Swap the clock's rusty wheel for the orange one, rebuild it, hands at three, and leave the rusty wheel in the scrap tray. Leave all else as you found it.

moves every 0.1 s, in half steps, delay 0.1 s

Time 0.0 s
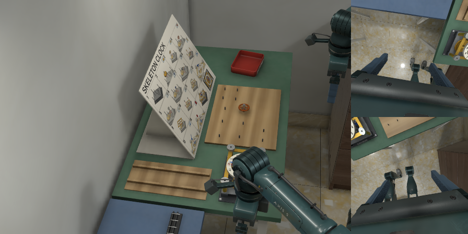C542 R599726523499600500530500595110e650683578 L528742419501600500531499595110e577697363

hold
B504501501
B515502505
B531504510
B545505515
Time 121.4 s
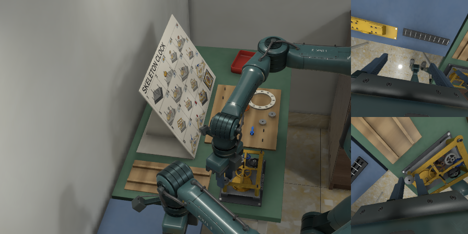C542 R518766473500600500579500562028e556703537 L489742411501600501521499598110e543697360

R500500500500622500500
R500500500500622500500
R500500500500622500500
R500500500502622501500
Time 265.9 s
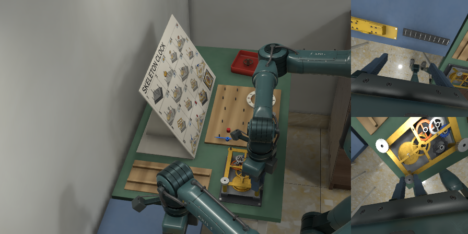C542 R540765468500600500564500577022e557712541 L489742411501600501521499598110e543697360

R500502500502622501500
R500502500500624500500
R502502501500624500500
R502502501502622501500
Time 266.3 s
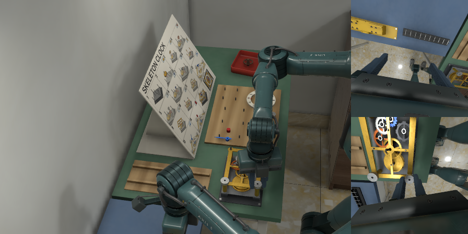C542 R540765468500600500600500497022e558714541 L489742411501600501521499598110e543697360

R502502501502622501500
R502502501502622501500
R502502501500622500500
R502502501500622500500
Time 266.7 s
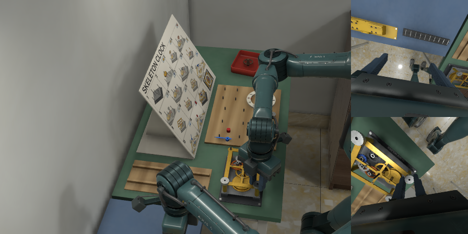C542 R540765468500600500551500414022e558717541 L489742411501600501521499598110e543697360

R502502501502622501500
R502502501502622501500
R502502501502622501500
R502502501500622500500
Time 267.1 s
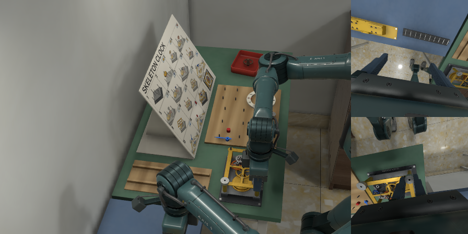C542 R540765468500600500464499407022e559720541 L489742411501600501521499598110e543697360

R502502501500622500500
R502502501500622500500
R503502499500614500500
R503502499500572500500
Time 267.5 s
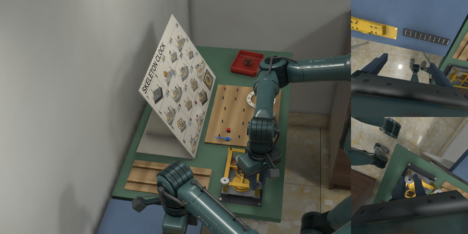C542 R540765468500600500405500469022e559724540 L489742411501600501521499598110e543697360

R503502499500528500500
hold
hold
R500500500500466500510
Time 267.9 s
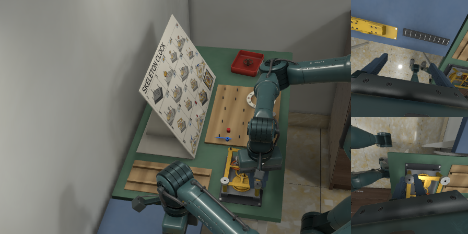C542 R540765468500600500400500491022e559724540 L489742411501600501521499598110e543697360

R501500498500432500507
R498500499500404500500
R500498500500388500500
R500498500500380500500
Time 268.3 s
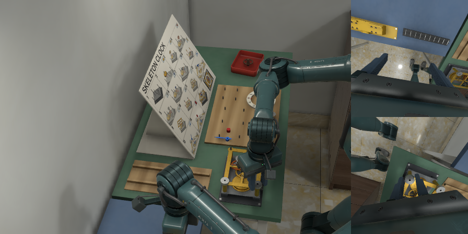C542 R540765468500600500419500442029e559721540 L489742411501600501521499598110e543697360

R500500500500378500500
R497500501500378500500
R500500500498378499500
R500500500501378498500
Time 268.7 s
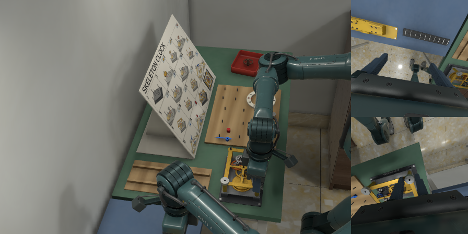C542 R540765468500600500494500400029e558718541 L489742411501600501521499598110e543697360

R500500500500378500500
R500500500498376499500
R500500500498378499500
R500500500500378500500
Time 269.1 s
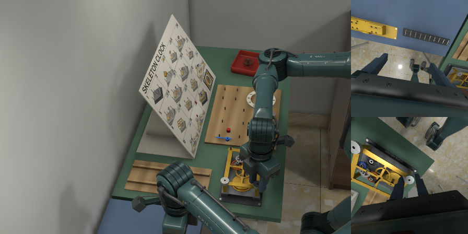C542 R540765468500600500567500426029e558715541 L489742411501600501521499598110e543697360

R500500500500378500500
R500500500500378500500
R500498500500378500500
R500500500501378498500
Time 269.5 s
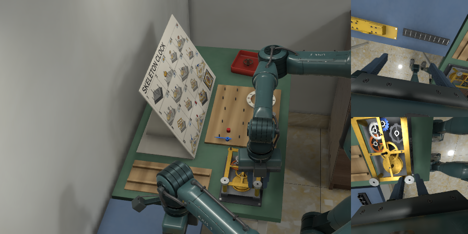C542 R540765468500600500599500517029e557712541 L489742411501600501521499598110e543697360

R500500500499378497500
R500500500498378499500
R500500500500378500500
R500500500500378500500
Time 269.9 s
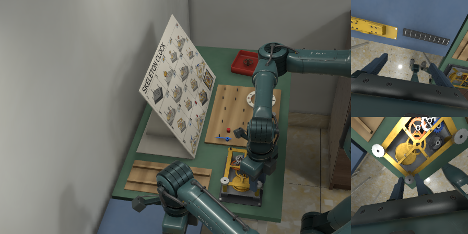C542 R540765468500600500558500582029e557711541 L489742411501600501521499598110e543697360

R500500500500378500500
R500500500500378500500
R500500500501378498500
R500500500501378498500
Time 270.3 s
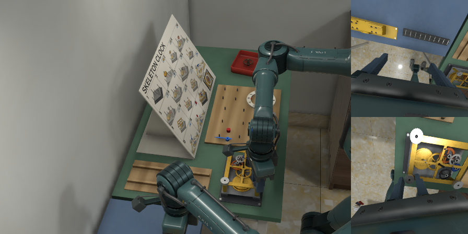C542 R540765468499600500472500596029e557709541 L489742411501600501521499598110e543697360

R500500500498386499500
R500500500498428499500
R500500500500472500500
hold
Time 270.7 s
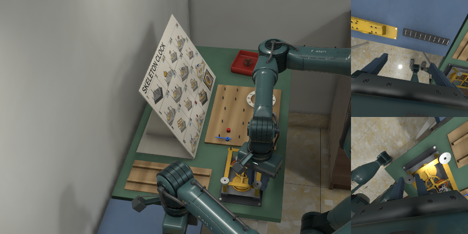C542 R540765468500600500413500549029e557708541 L489742411501600501521499598110e543697360

R500500500
R500500500500506500471
R500500500500532500500
R500500500500564500500
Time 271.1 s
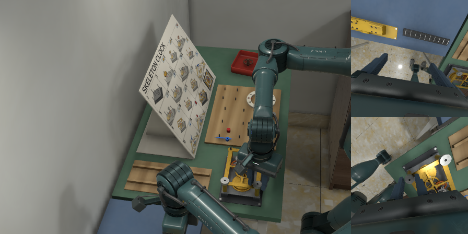C542 R540765468500600500415500553023e557708541 L489742411501600501521499598110e543697360

R500500500500592500500
R500500500500612500500
R500500500502622501500
R500500500502622501500
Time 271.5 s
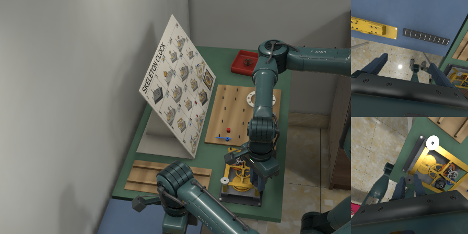C542 R540765468500600500470500595022e557709541 L489742411501600501521499598110e543697360

R500500500502622501500
R500500500500622500500
R500500500500622500500
R500500500502622501500
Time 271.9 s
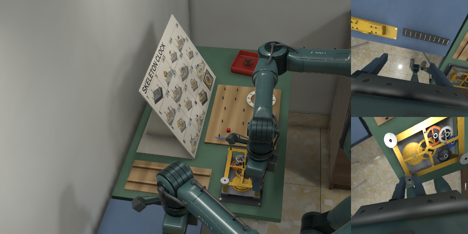C542 R540765468500600500546500589022e557710541 L489742411501600501521499598110e543697360

R500500500502622501500
R500500500500622500500
R500500500500622500500
R500500500502622501500
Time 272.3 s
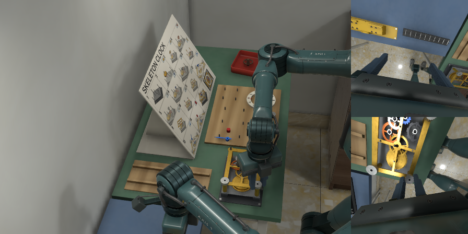C542 R540765468500600500598500519022e557712541 L489742411501600501521499598110e543697360

R500500500502622501500e503520499
R500500500502622501500
R500500500501622503500
R500500500501622503500
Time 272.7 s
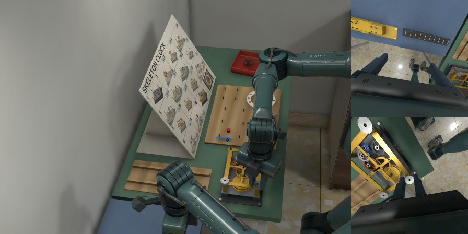C542 R540765468501600500577499436022e558715541 L489742411501600501521499598110e543697360

R500500500502622501500
R500500500500622500500
R500500500502622501500
R500500500502624501500
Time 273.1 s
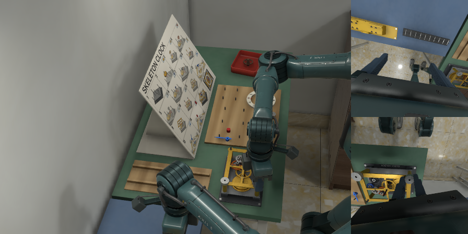C542 R540765468500600499486499401022e558719541 L489742411501600501521499598110e543697360

R500500500500624500500
R500500500500622500500
R500500500502622501500
R500500500502614501500
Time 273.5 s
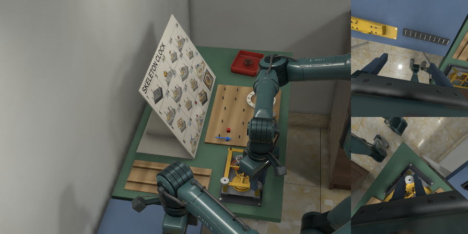C542 R540765468500600500414500449022e559722540 L489742411501600501521499598110e543697360

R500500500500572500500
R500500500500528500500
hold
hold
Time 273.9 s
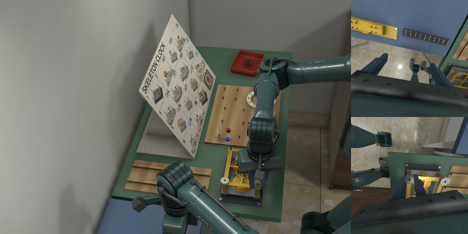C542 R540765468500600500400500490022e559724540 L489742411501600501521499598110e543697360

R500500500500468500510
R500500500500434500507
R500500500500406500500
R500500500500388500500
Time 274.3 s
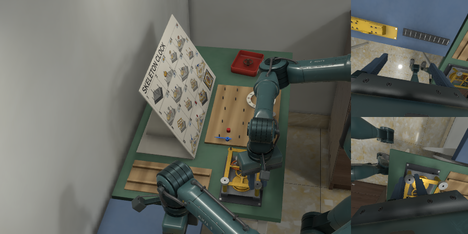C542 R540765468500600500408500460029e559722540 L489742411501600501521499598110e543697360

R500500500498380499500
R500500500498378499500
R500500500500378500500
R500500500500376500500
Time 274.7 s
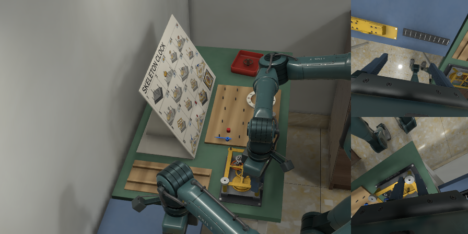C542 R540765468500600499472499404029e558718541 L489742411501600501521499598110e543697360

R500500500500378500500
R500500500500378500500
R502500501501378498500
R500498500501378498500
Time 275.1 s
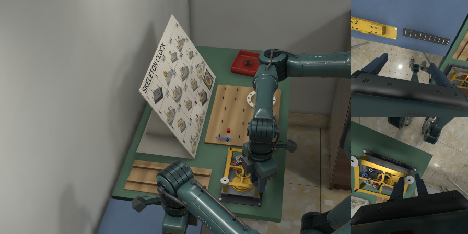C542 R540765468500600500558500418029e558715541 L489742411501600501521499598110e543697360

R498500499498378499500
R500500500498376499500
R499500502498378499500
R500500500500378500500
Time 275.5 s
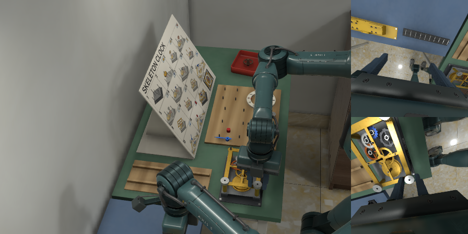C542 R540765468500600500600500495029e558712541 L489742411501600501521499598110e543697360

R500500500500378500500
R500500500500378500500
R500500500500378500500
R500500500501378498500
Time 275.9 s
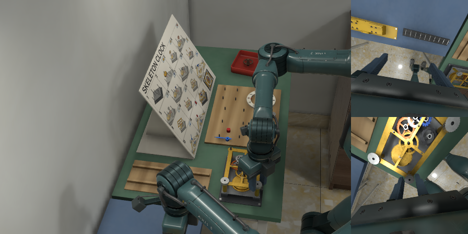C542 R540765468500600500567500575029e557710541 L489742411501600501521499598110e543697360

R500500500501378498500
R500500500498378499500
R500500500498378499500
R500500500500378500500
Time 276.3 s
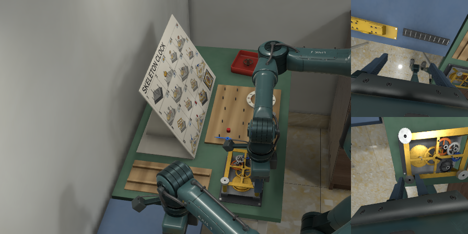C542 R540765468500600500494500600029e557709541 L489742411501600501521499598110e543697360

R500500500500378500500
R500500500500386500500
R500500500500428500500
R500500500501472498500
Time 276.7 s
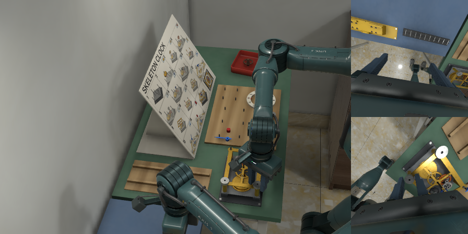C542 R540765468499600500420500560029e557708542 L489742411501600501521499598110e543697360

hold
R500500500500500500500
R500500500500506500471
R500500500500532500500
